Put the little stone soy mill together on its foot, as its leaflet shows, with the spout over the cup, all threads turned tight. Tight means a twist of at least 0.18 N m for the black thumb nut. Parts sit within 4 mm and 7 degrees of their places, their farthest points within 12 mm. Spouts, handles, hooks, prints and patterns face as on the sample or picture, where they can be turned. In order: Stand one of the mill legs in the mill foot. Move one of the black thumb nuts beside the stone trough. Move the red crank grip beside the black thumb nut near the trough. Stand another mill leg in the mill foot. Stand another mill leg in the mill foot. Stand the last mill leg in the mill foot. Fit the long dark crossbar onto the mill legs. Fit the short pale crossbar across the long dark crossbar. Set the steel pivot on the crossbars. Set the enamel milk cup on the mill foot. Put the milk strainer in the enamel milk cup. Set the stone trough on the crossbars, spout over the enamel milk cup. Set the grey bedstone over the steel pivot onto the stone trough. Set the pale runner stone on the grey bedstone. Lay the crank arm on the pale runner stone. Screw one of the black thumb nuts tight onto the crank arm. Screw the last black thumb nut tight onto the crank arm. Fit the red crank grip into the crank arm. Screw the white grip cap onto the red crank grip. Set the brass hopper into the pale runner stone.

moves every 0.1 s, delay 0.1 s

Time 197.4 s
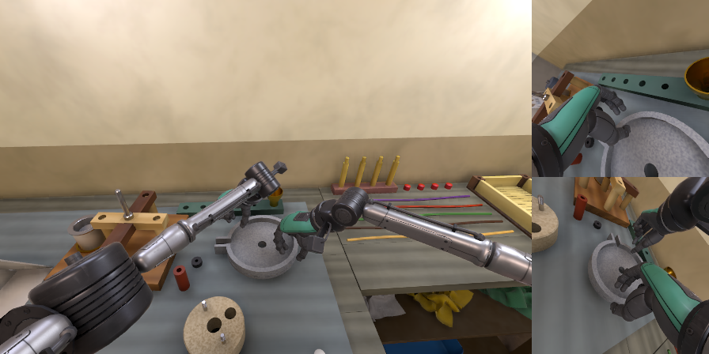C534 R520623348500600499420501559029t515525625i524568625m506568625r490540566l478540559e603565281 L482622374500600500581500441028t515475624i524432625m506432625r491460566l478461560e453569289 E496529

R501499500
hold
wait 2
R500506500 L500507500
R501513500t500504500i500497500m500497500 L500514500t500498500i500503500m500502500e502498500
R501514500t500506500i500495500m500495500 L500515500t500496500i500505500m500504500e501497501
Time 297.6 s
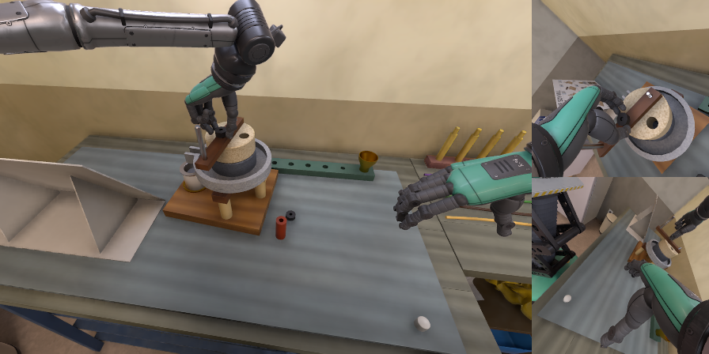C543 R575581306500600499401500514096t515473614i521620615m504620616r487621613l472617592e630538229 L477569360500600499590500456029t515475624i524431626m507432626r490460566l478461559e429511302 E508538

L501498499500456500500t500501500i500507500m500506500e540499505
L501499500500469500500i500506500m500501500
L500500500499485500500t501497499i500502499m500503498
Lt501491498i499502498m499504497r500500499l501500499
Lt501488497i499504497m499506497r500500497l501500497
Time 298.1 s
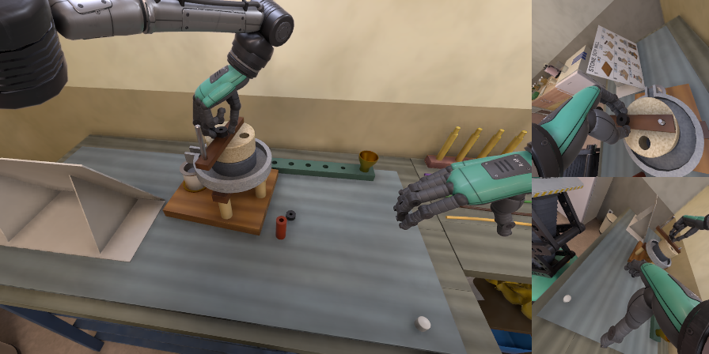C543 R575581306500600499401500514096t515473614i521620615m504620616r487621613l472617592e630538229 L477569360499600499598501522022t515475625i524439626m507437626r490460566l478461559e446510304 E508538

Lt501491498i499504498m499504498
Lr500500497
Li499505499r500500497l500500498
Lt500493499l500499498
Lr500500497l501499498
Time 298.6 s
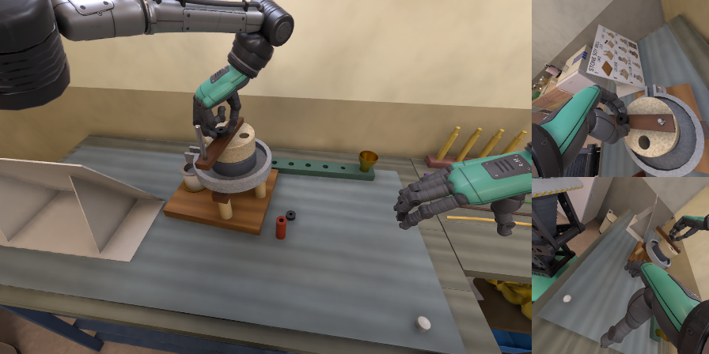C543 R575581306500600499401500514096t515473614i521620615m504620616r487621613l472617592e630538229 L477569360500600499598501521020t515473624i524438625m506437625r490460562l479461555e446511304 E508538

Lr500500497l501499498
L500500499500502500500
L500500499500512500500r500499498l500499498
L500499499500526500500
L500499499500540500500t500492498r499499498l499499499e472483490
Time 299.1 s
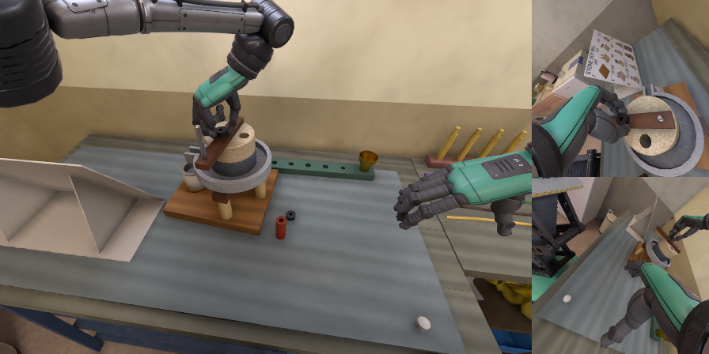C543 R575581306500600499401500514096t515473614i521620615m504620616r487621613l472617592e630538229 L477569360500600499600501510020t515473624i524438625m506438625r491459558l479459552e445510304 E508538

L500499499500550500500t499491498m501505499r499499499l499499499
L500499499500555500500t499489497i499506498
L500499499500556499500m500505499r500499499e452492483
L500499499500556499500r500499499
L500499499500556500500r500499499e451504480
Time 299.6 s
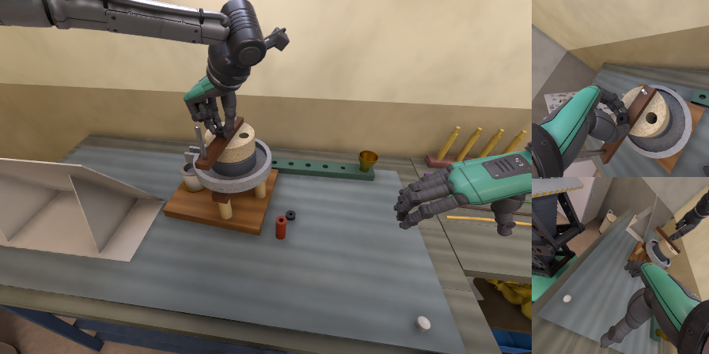C543 R575581306500600499401500514096t515473614i521620615m504620616r487621613l472617592e630538229 L477569360500600499568499426020t515472624i524438625m506438626r490458557l478458551e426503298 E508538

L499499499500556500500i499507498r500499499
L499499499500556499500e456516479
L499499499500554499500
L498499499500551499500
L498499500500548499500
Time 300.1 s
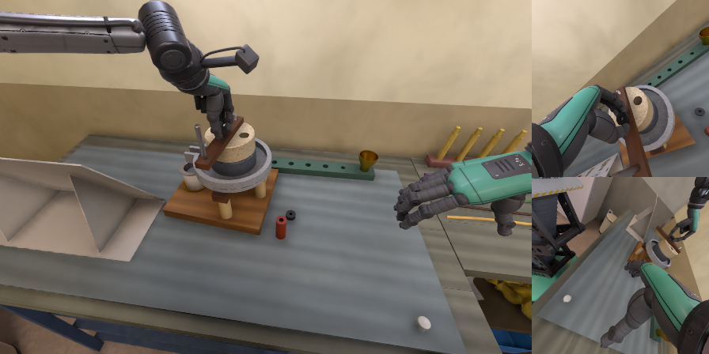C543 R575580306500600499401500514096t515473614i521620615m504620616r487621613l472617592e630538229 L477569360498600499475498403019t515472624i524438625m506437626r490457556l478458551e403509288 E508538

L498499500500547499500e489517497
L498499501500547499500e496524505
Re500499500 L498499501500549499500e504532513
L498500501499550499500t498490498
L498500501499553500500
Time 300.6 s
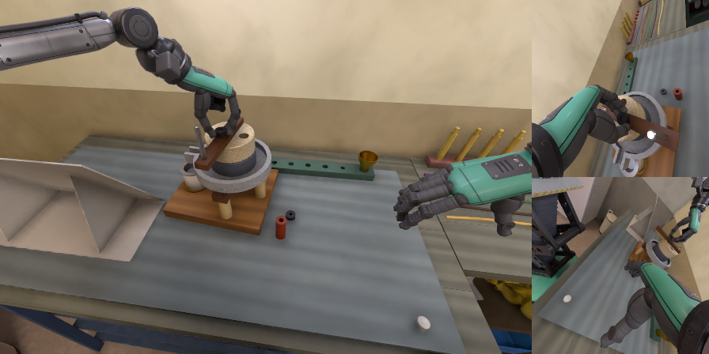C543 R575581306500600499401500514096t515473614i521620615m504620616r487621613l472617592e630538229 L477569360499600500409499458019t515472624i524437626m506438626r490457556l478458551e399522288 E508538

L498500501499554500500t498493498i499506498m500504498
L499500501499547499500t500498499i499502499m500502499
L499500501498537499500t500501500i500499500m500499500
L499500501499521500500t500502500i500499500e522499511
L499500500499505500500t500502500i500499500m500498500
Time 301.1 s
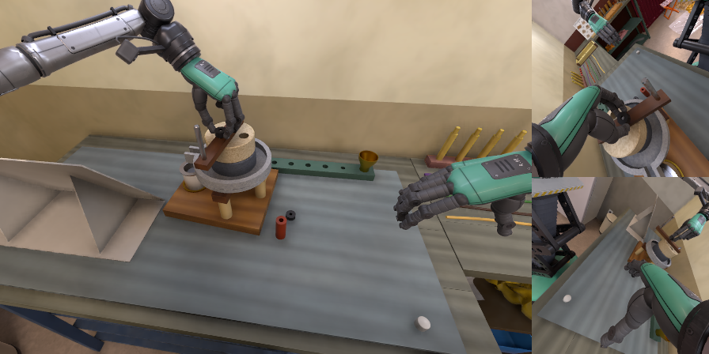C543 R575581306500600499401500514096t515473614i521620615m504620616r487621613l472617592e629538229 L477569360500600500407500536021t515472624i525435626m506437626r490457556l478458551e414528300 E508538

L498499499499487500500t500503500i500499500m500497500
L498500499500473500500t500504500i500497500m500495500
L499500500500459500500t500502500e465494478
L500499500500450500500m500498500
L500499499500448500500i499498500m500498500r500501502l500500502
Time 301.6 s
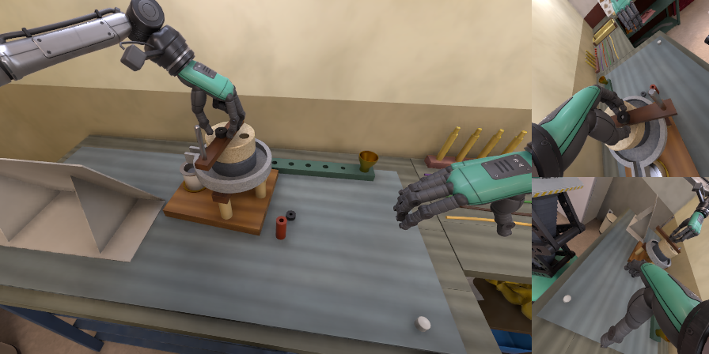C543 R575581306500600499401500514096t515473614i521620615m504620616r487621613l472617592e630538229 L477569360499600499400499494029t515476624i525432626m506432626r490457556l478458551e407527296 E508538

L501499499501449499500r500502506l501502505
L501499499501451499500r500501505l501503505e486485484
L501499499501453499500r500501503l501502505
L501499500500453500500r500502503l500500503
L501500500500451500500r500502503l500500502e512482505
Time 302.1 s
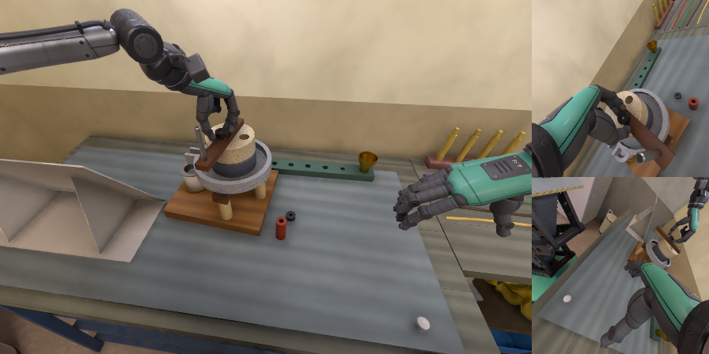C543 R575581306500600499401500514096t515473614i521620615m504620616r487621613l472617592e630538230 L477570360499600500442499418031t515476624i524430626m506430626r490459561l478461557e397521287 E508538

L501499501500448500500r500501503l500500502
L500499501500446500500r500500502
L500499501500444501500l501500501e539481521
L500500501500443501500r500499501
L500500500500443501500r500499501
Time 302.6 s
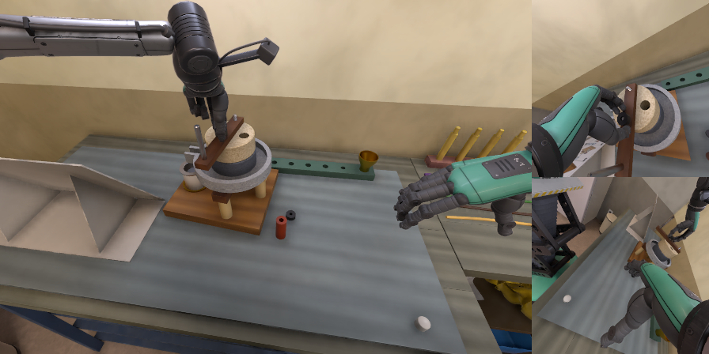C543 R575580306500600499401500514096t515473614i521620615m504620616r487621613l472617592e630538229 L477569360500600499533499406031t515476624i524430626m506430626r490461565l479461559e408511293 E508538

L500501499499443501500e550497521
L500500499499443501500t500497500i500505499m500504499
L500500499499443501500t500496500i500507499m500506499e552498513
L501501499499445500500i500506500e551494507
L501499499500453500500t500501500i500504500m500505500
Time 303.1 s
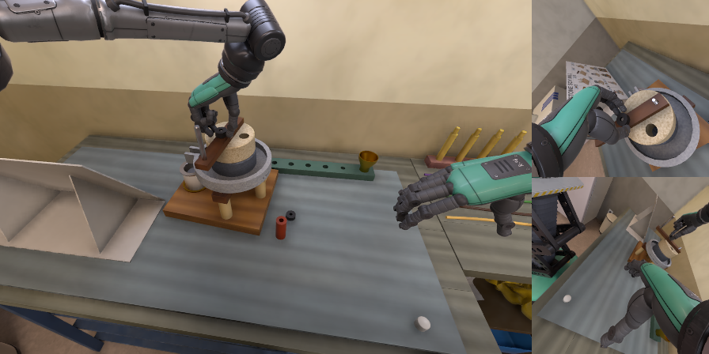C543 R575581306500600499401500514096t515473614i521620615m504620616r487621613l472617592e630538229 L476569360500600500595500469026t515474624i524434625m506433625r490460566l479461559e433509302 E508538

L501498499500465500500i500504500m500504500e529505505
L499500499499481500500i500506500m500499500
L500500500499493500500t501497500i500501500m500501500
Lt501493499i499502499m500503499r500500499l500500499
Lt501489498i499503498m500505498r500500497l500500497
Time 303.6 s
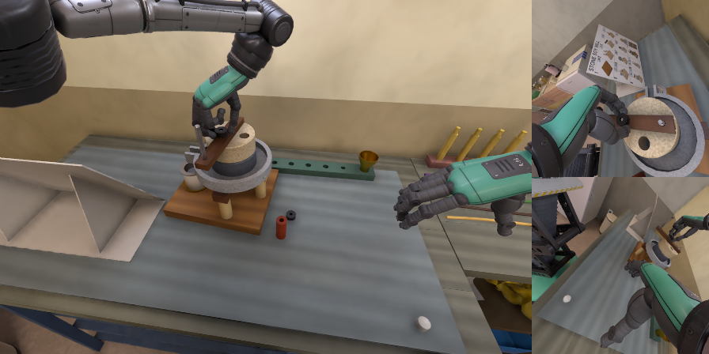C543 R575580306500600499401500514096t515473614i521620615m504620616r487621613l472617592e630538229 L477569360500600499598501522022t515474624i524439626m506436625r490460566l479461559e446510304 E508538

Lt501493498i499503498m500504498
Lt500493499i499505499m500505499r500500497
L500499499m500505499r500500497l501499498
Ll501499498
L500500499500503500500t500490497i499506498m500506497r500500497l501499498
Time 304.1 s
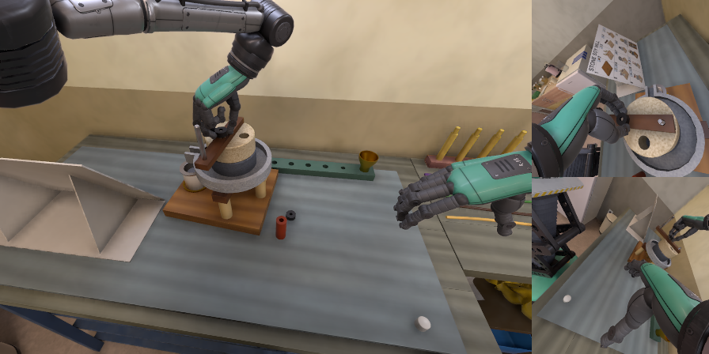C543 R575580306500600499401500514096t515473614i521620615m504620616r487621613l472617592e630538229 L477569360500600499598501522019t515472624i524439625m506437626r490460561l479460556e446510304 E508538

L500500499500515500500t501482495i499509497m500509496l500500498
L500500499500529500500t502473490i498513495m499513494r500499498l500500498e483486494
L500499499500542500500t502471488i497515494m499515493r500499498l500500498
L500499499500551500500
L500499499500555500500t502471489i497516494m499516493r499499498l500499498e456488485
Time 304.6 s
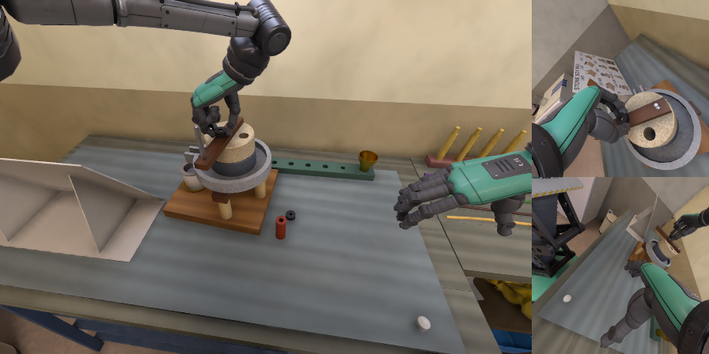C543 R575581306500600499401500514096t515473614i521620615m504620616r487621613l472617592e629538229 L477569360499600499599501484017t516471624i524440625m506438625r490459558l479460553e439505302 E508538

L499499499500555500500t501471489
L499499499500555500500e451498481
L499499499500556499500m501514493r500499499
L499499498500556499500e452511479
L499499499500555500500
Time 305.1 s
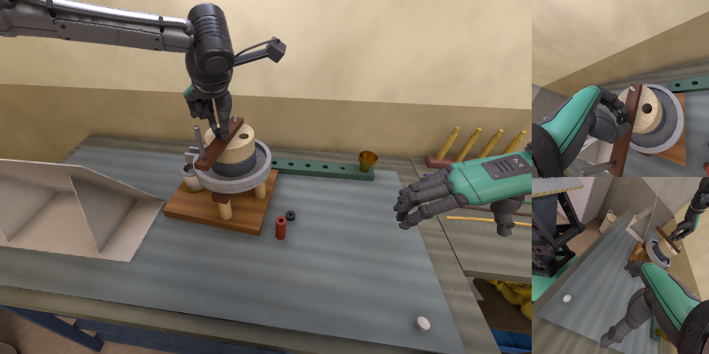C543 R575581306499600499401500514096t515473614i521620615m504620616r487621613l472617592e629538229 L477570360499600499531499405017t517471624i524440625m506439625r490458556l478459551e415504293 E508538

L499499499500553500500
L499499499500551499500
L499499500500545499500e481517491
L498498501501536499500t499471488r500499500
L499498501501522499500
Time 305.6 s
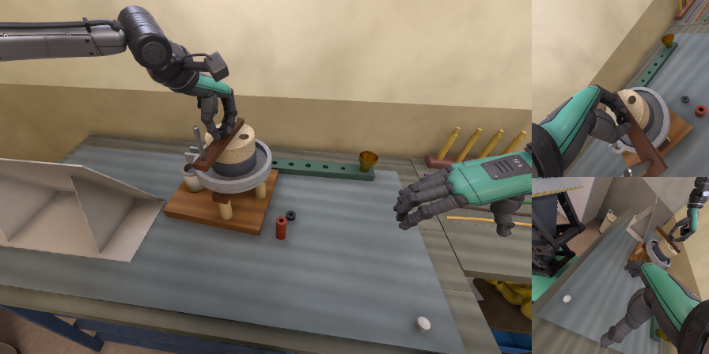C543 R575581306500600499401500514096t515473614i521620615m504620616r487621613l472617592e630538229 L477570360499600499446498416017t518471624i524440625m507439625r490458556l478459551e399513286 E508538

hold
hold
hold
Lt496470488i498515494
hold
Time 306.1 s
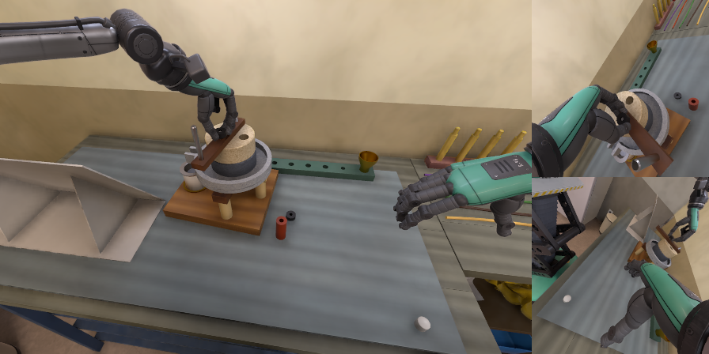C543 R575581306500600499401500514096t515473614i521620615m504620616r487621613l472617592e630538229 L477569360499600500436499424017t518471624i524440625m507439625r490457556l478459551e398515286 E508538

hold
L500498500500501500500
hold
L500499499500502500500
L500499499500514500500
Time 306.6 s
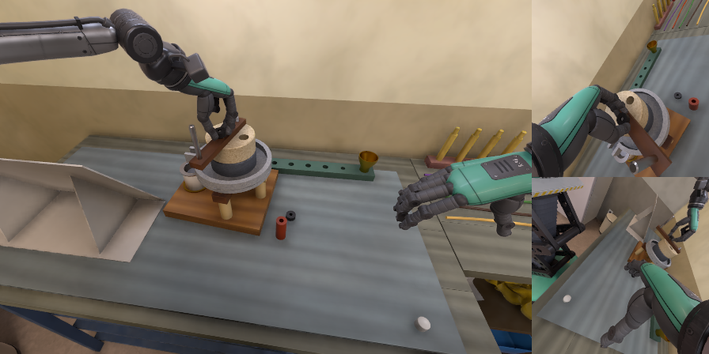C543 R575581306500600499401500514096t515473614i521620615m504620616r487621613l472617592e630538229 L477569360499600500435499424017t517471624i525440625m507439625r490457556l478459551e398515285 E508538

L499499499500526500500
L499499500500522500500
hold
hold
hold
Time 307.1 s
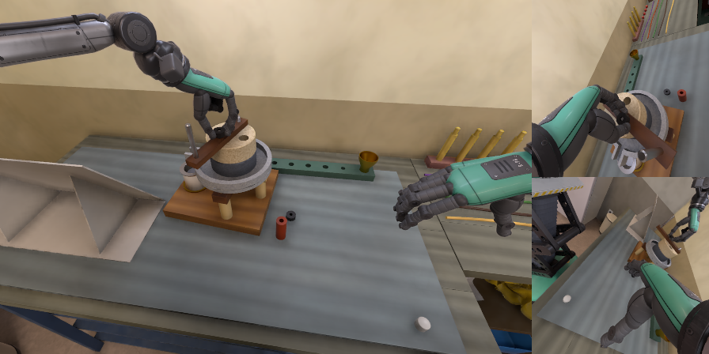C543 R575581306500600499401500514096t515473614i521620615m504620616r487621613l472617592e630538229 L476569360500600500418499443017t517471624i525440625m507439625r490457556l478459551e398519287 E508538

hold
L500499499500515500500t496470488i497513495
L500499499500528500500
L500499499500522500500e508504508
L501499499500509500500
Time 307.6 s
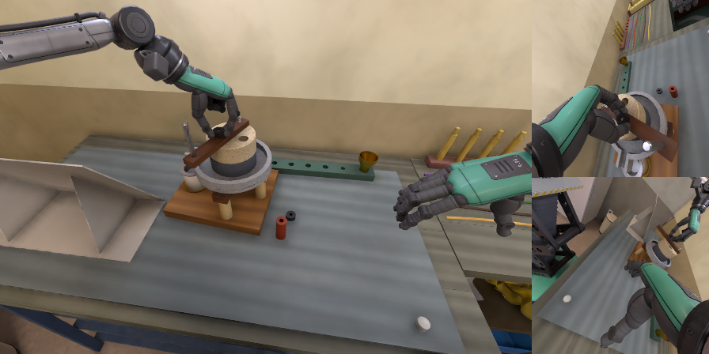C543 R575581306500600499401500514096t515473614i521620615m504620616r487621613l472617592e630538229 L476569360500600500407500464017t517471624i525440625m507439625r490457556l478459551e400521289 E508538

hold
hold
hold
L502499498500512500500t494470488m499514494
L502499498500522500500
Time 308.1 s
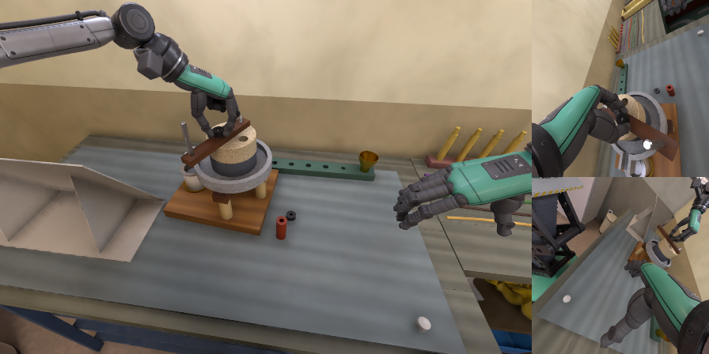C543 R575581306500600499401500514096t515473614i521620615m504620616r487621613l472617592e630538229 L476569360500600500405500468017t517471624i525440625m507439625r490457556l478459551e401521289 E508538

L502499498500518500500
hold
Li497509497
hold
hold
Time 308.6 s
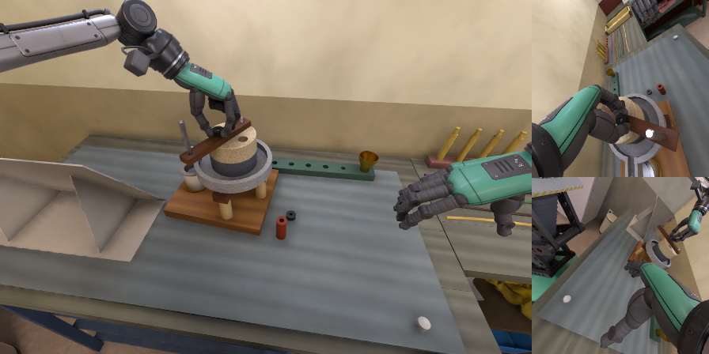C543 R575581306500600499401500514096t515473614i521620615m504620616r487621613l472617592e630538229 L476569360500600500401500487016t517471624i524443624m506439625r490457556l478459551e403523292 E508538

L503499499499488501500
L502499499499476500500t496477492i499507497m500511495
L501499499500481500500t499492498i500502499m500504499
L500499500501492500500t503500500i500499500m500501500
Lt504501500i500497501m500500499
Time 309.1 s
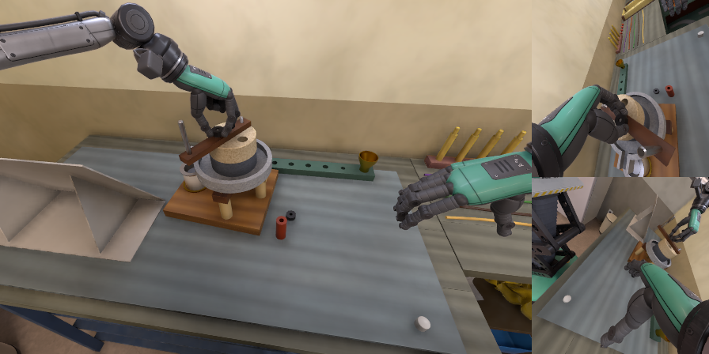C543 R575581306500600499401500514096t515473614i521620615m504620616r487621613l472617592e630538230 L476569360500600499406499465017t513472624i524443624m506437626r490457556l478459551e400522290 E508538

L500499500t503501499i500497500m500499499
L500494499t502501500i500497500m500498500e501494499
L500488498500499500500t501504500i500493500m500494500r500501501l500501501
L503484498500495500500t500508500i500488500m500490500r500500503l501502503
L507483498500490500500t499506500i500489500m500492500r500501504l500502505
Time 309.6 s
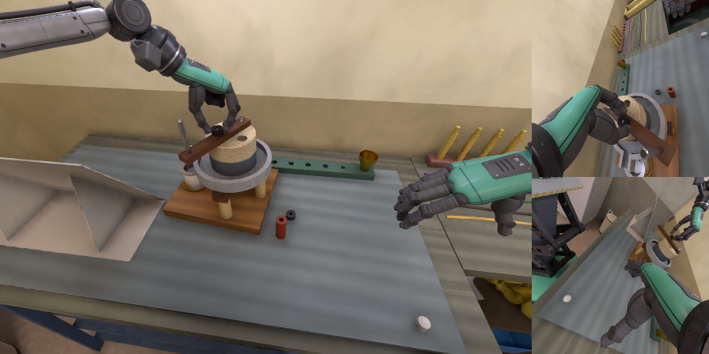C543 R575580306500600499401500514096t515473614i521620615m504620616r487621613l472617592e630538229 L476566360500600500407499463026t517476624i524436625m506433625r490458557l478459551e400519289 E508538

L515484496500486500500t499503500r500503504
L522486494500483500500t499500500r500502506
L528492492500482500500l501500502
L530497491500481500500l501500502e513481503
L530502491500481500500r500500502e516480504
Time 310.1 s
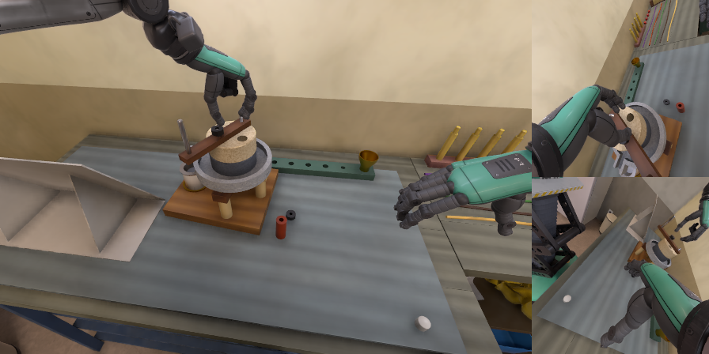C543 R575580306500600499401500514096t515473614i521620615m504620616r487621613l472617592e630538229 L486559357499600500421499438038t515480624i524427625m506427625r490460564l479461557e402513288 E508538

L530504492500481499500l500500502e519480505
L529508491500481499500r500500501
L528510491500481500500l500500502
L527513491500481500500
L526515491500481500500
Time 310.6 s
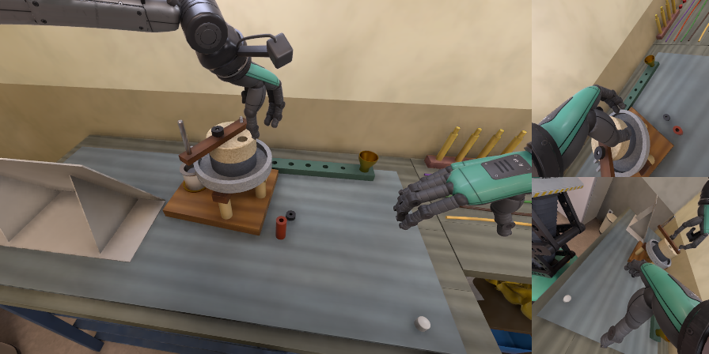C543 R575581306500600499401500514096t515473614i521620615m504620616r487621613l472617592e630538229 L501564353499600499447499415038t515480624i524427625m506427625r490460566l479461559e412504292 E508538

L524518491500481499500
L521521492500480499500e533492509
L518523494500480500500e534495509
L516525495500481500500e534499509
L514528496500481500500e531505510
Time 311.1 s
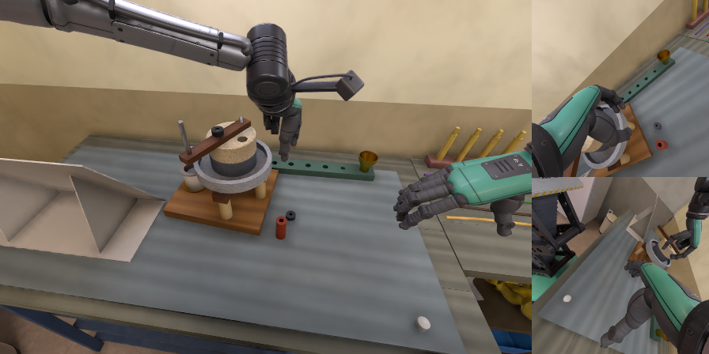C543 R575581306500600499401500514096t515473614i521620615m504620616r487621613l472617592e630538229 L512573349499600500476499403038t515480624i524427625m506427625r490460566l479461560e429499296 E508538

L511528497500481500500e532506509
L508529498500481500500
L506530499500481500500
L504530500500481499500e521525512
L503530500500481500500e516532513
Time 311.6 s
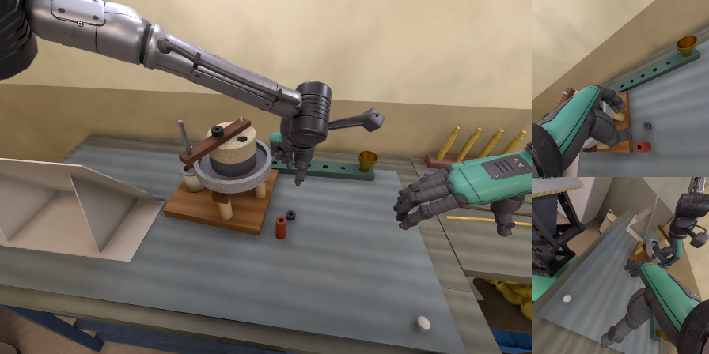C543 R575581306500600499401500514096t515473614i521620615m504620616r487621613l472617592e630538229 L517590348499600499514499401038t515480624i524427625m506427625r490460566l479461560e445504301 E508538

L502528500500483500500e514534512
Re500499500 L501525501501485500500e511531509
L500521501501489500500e507529507
L500519500500493500500e503529506
L499525501e501529505
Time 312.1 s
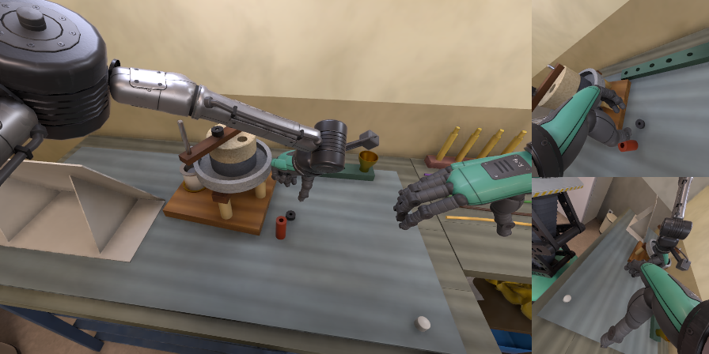C543 R575581306500600499401500514096t515473614i521620615m504620616r487621613l472617592e630538229 L518603348500600500539500408038t515480624i524427625m506427625r490460566l479461560e451520307 E508538

L498534502500499500500e503526503
L498537502e504526502
L498534503e501528501
L498527501e499523500
L498516501
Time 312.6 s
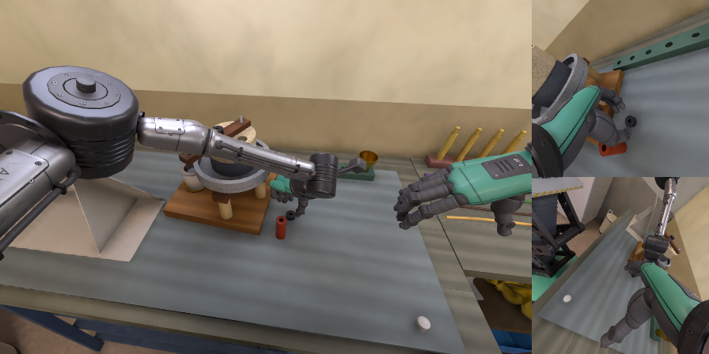C543 R575581306500600499401500514096t515473614i521620615m504620616r487621613l472617592e630538229 L517620349499600499541500409038t515480624i524427625m506427625r490460566l479461560e452534308 E508538

L499506501
L500503499
hold
hold
hold
L499506500500499500500
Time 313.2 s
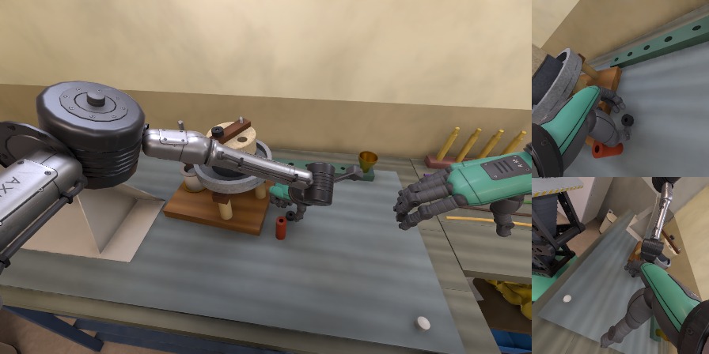C543 R575581306500600499401500514096t515473614i521620615m504620616r487621613l472617592e630538229 L517623349500600500541500409038t515480624i524427625m506427625r490460566l479461560e452538308 E508538

L499512500t500498500i500501500m500503500
L499514499t500495500i500503500m500505500
L499510500m500505500
L500505500t500496500i500503500m500505500
L500501500t500497500i500503500m500505500
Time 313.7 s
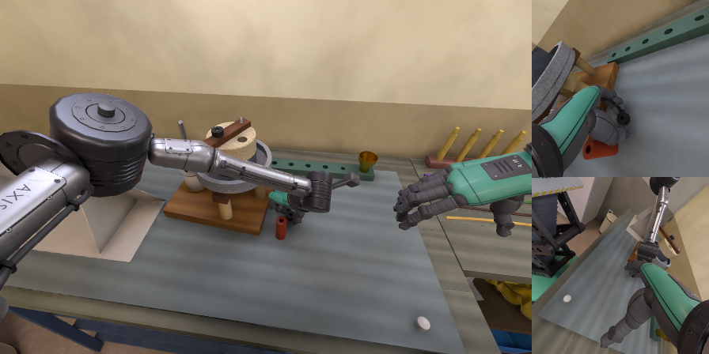C543 R575581306500600499401500514096t515473614i521620615m504620616r487621613l472617592e630538229 L517629349500600499542500409030t515476624i524430625m506432625r490460566l479461560e453541308 E508538

Lt500497500i500503500m500505500
Lt500497500i500503500m500505500
Lt500496500i500503500m500505500
Lt499499500i500503501m500505500
Lt499501500i500503501m500500499
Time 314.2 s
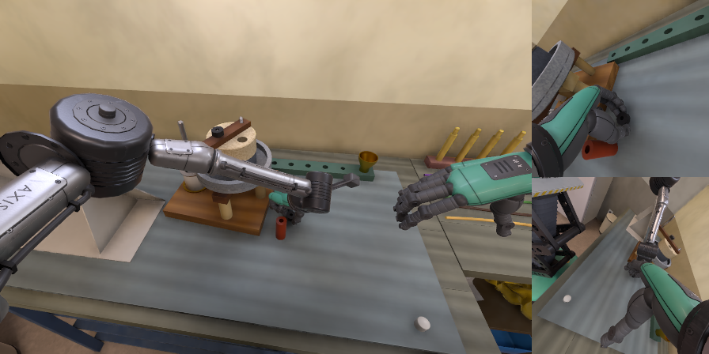C543 R575581306500600499401500514096t515473614i521620615m504620616r487621613l472617592e630538229 L517629349500600500542500409022t516473624i524434625m506438626r490460566l479461560e453541308 E508538

Li500504500m500499499
Li500506500
Li500506500
L500499500t501495499i499502499m500502499
L501493499t501489498i499502498m500504499r500500498l500500498
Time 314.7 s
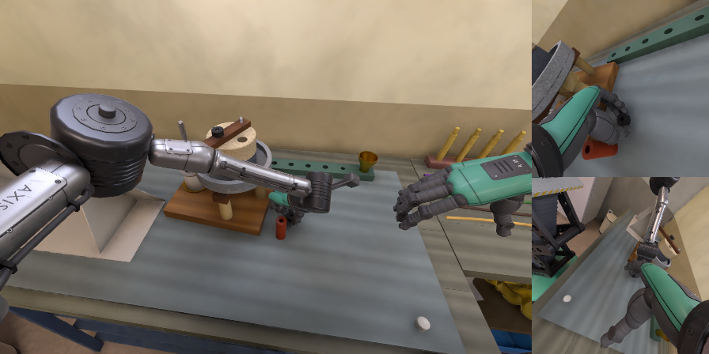C543 R575581306500600499401500514096t515473614i521620615m504620616r487621613l472617592e630538229 L517629349500600500542500409022t514475625i525439626m506437625r490460566l479461560e453541308 E508538

L501484499t502485497i498504498m500505499r500500497l501500497
L502469500t502488497m500504499
L502457500t501493499r500500497l501499497e493474501
L502451500r500500497
L501452500t501493498l500500498
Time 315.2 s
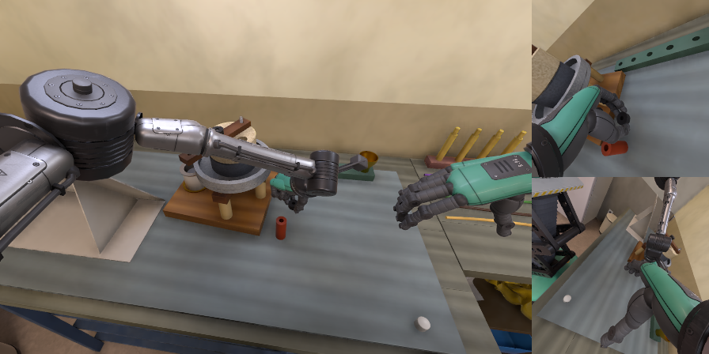C543 R575581306500600499401500514096t515473614i521620615m504620616r487621613l472617592e630538229 L518614349500600500542500409020t515472624i524437626m506439625r490460562l479460556e451535308 E508538

L500459501500499501500t501490497r500500497l500500498
L499467502500498500500t501488497i499506498l500500498
L497466504500494500500t501490498r500499497l500499498e500483498
L496460505499489500500t501492499i500505499m500503499l500499498e502481497
L493452507500485500500t501492498e503479496
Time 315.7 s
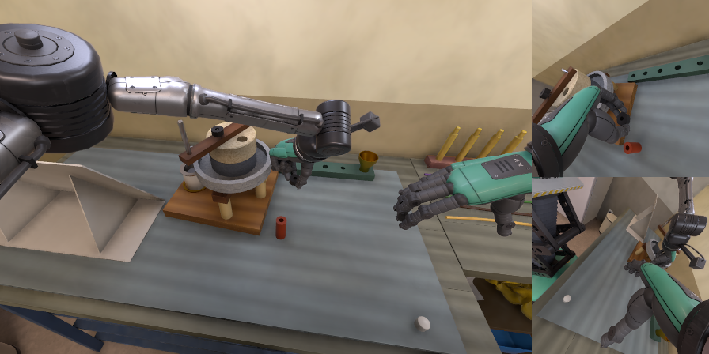C543 R575581306500600499401500514096t515473614i521620615m504620616r487621613l472617592e630538229 L517594350500600500547500412019t515473624i523438626m506439625r490459558l479460553e448525308 E508538

L488449511500484500500r499499499
L483448516500483500500t501491497i499505498l500499499
L478452519499483501500t501490498i499506498m499504498r500499499
L472459524500483501500t501488498m499505498r500499499
L467466528500484500500t501492499i499505499m500503499e496488496
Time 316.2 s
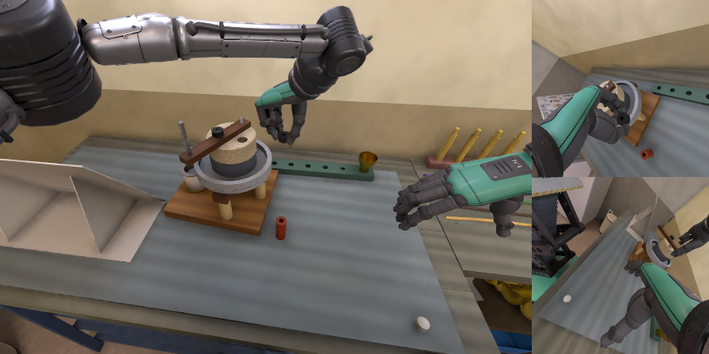C543 R575581306500600499401500514096t515473614i521620615m504620616r487621613l472617592e630538230 L510570357500600499569500428019t515472624i524438626m506439625r490458557l478458552e449515306 E508538

L462479530500484500500t501492498r500499499e496493498
L460491530500484500500
L465501526501487500500
L473507520501490501500
L482508513
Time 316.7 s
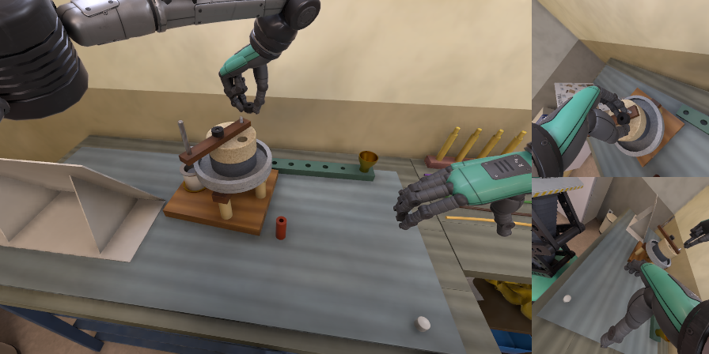C543 R575581306500600499401500514096t515473614i521620615m504620616r487621613l472617592e630538229 L490561373500600499587499451019t515472624i524438626m506439625r490457556l478458551e447513305 E508538

L489506508
L494503504500500500500
hold
hold
hold
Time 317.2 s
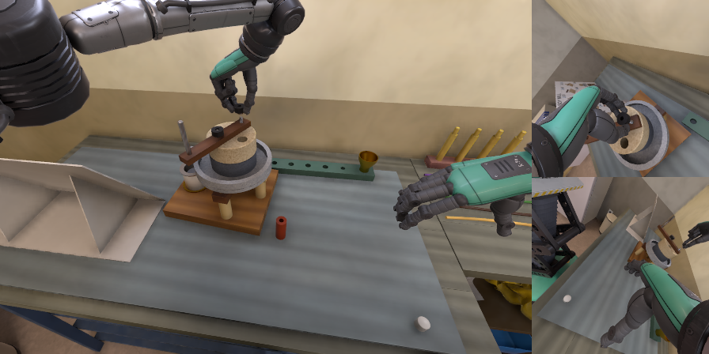C543 R575581306500600499401500514096t515473614i521620615m504620616r487621613l472617592e630538229 L486564376500600499589500454019t515472624i524438626m506439625r490457556l478458551e446516306 E508538

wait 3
L500503500
L501507500
L500508500
L500506500
L500504500
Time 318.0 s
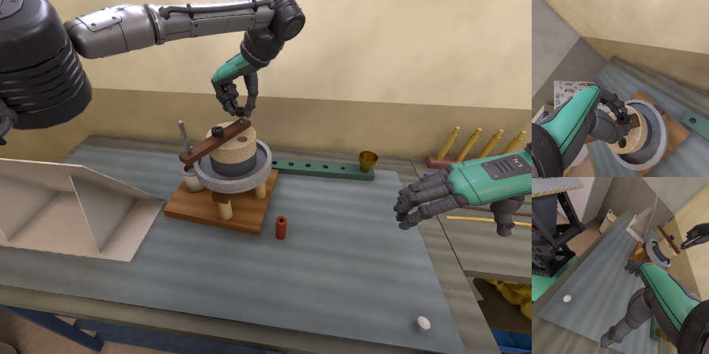C543 R575581306500600499401500514096t515473614i521620615m504620616r487621613l472617592e630538229 L486566376500600499589500454019t515472624i524438626m506439625r490457556l478458551e446517306 E508538

L500504500
L500504500
L500504500
L500503500
hold
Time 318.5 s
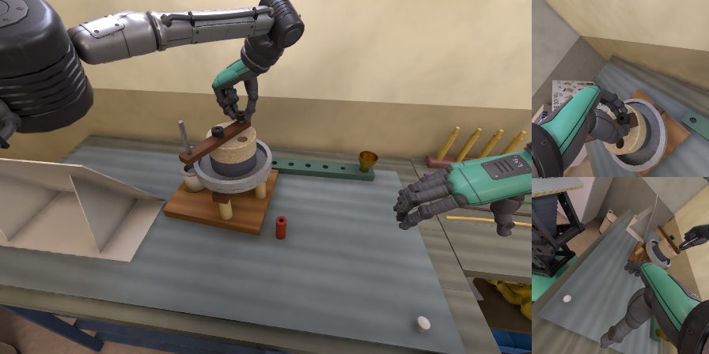C543 R575581306500600499401500514096t515473614i521620615m504620616r487621613l472617592e630538229 L486568376499600499589500454019t515472624i524438626m506439625r490457556l478458551e446518306 E508538

Lt502491498m499504498
Lt502492498i499505498
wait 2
Lm500503499
hold
L500500500500502500500
Re500501500 L500500500500513500500e487494498
L500500501500527500500
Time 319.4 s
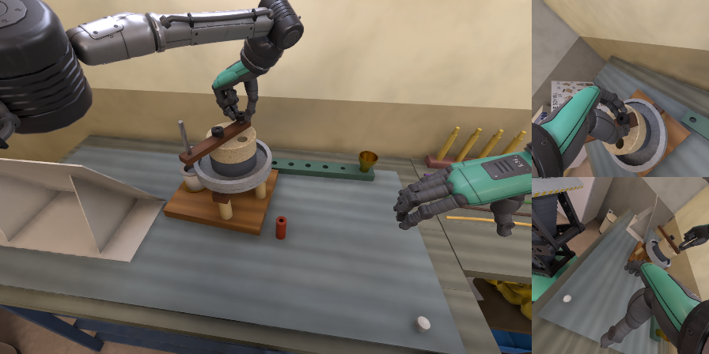C543 R575581306500600499401500514096t515473614i521620615m504620616r487621613l472617592e630538229 L486569376499600499587500451019t515473624i524438625m506439624r490457556l478458551e445518306 E508538

L500500501500540500500
L500500501500550500500e451498490
L501500500500554500500
L501500500500555499500e454505486
L501500500500555499500t500491498i499506498
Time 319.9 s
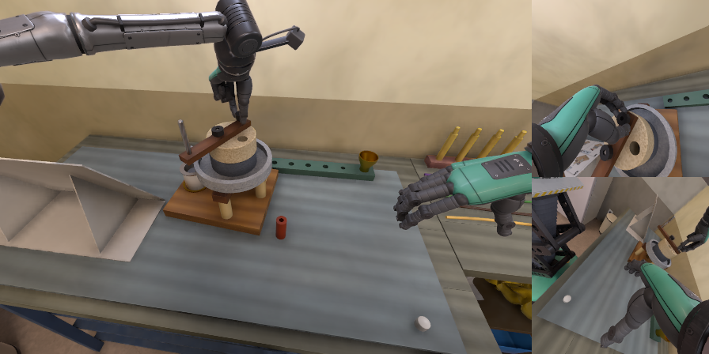C543 R575581306500600499401500514096t515473614i521620615m504620616r487621613l472617592e630538229 L486569376499600499524500403019t516473624i524438625m506440624r490457556l478458551e425516302 E508538

L500500499500555500500t500489498i499507498m500504498
L500500499500552500500
L500500500500549500500t499490498
L500500500500548499500
L500501500500548500500
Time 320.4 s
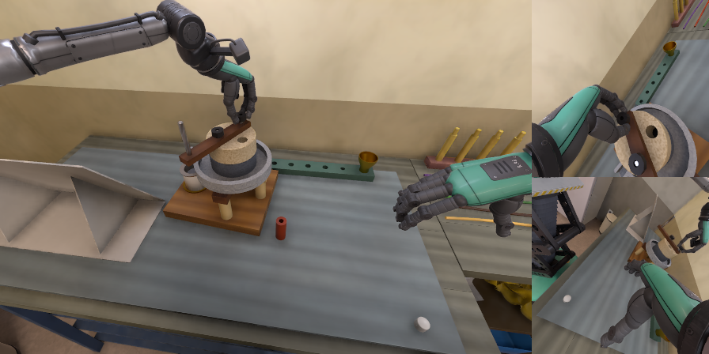C543 R575581306500600499401500514096t515473614i521620615m504620616r487621613l472617592e630538229 L487569376499600500436499424019t516472624i524437626m505439624r490457556l478458551e411524298 E508538

L500501500500549500500e521515513
L499501500499552500500
L499501500499551500500t500495499i499504499m500503499
L499501500500543500500t500499500i500501500m500501500
L499500499500530501500t500501500i500499500m500499500
